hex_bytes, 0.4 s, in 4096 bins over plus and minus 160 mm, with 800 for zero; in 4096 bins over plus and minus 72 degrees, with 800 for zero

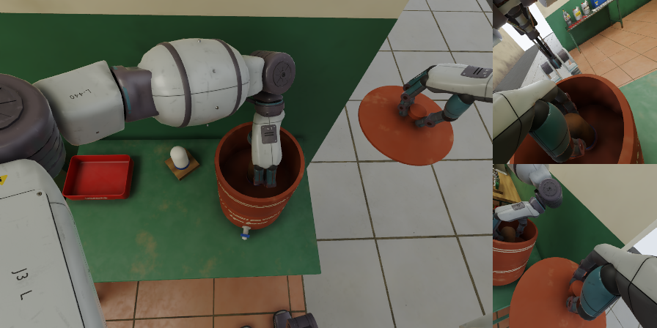R 403 497 359, -4 100 4, -66 -6 75, 18, tips 21 37 153, 30 78 154, 5 75 154. L 61 653 290, -1 100 0, -17 0 99, 43, tips 21 -25 153, 31 -89 154, 6 -87 154. Camera 925, 4 91 42, 100 -4 0

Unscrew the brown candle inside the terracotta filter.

800801800800800800F7D8008008008008008008008008008057FE7FD805809335C3D800800800800800800800800800
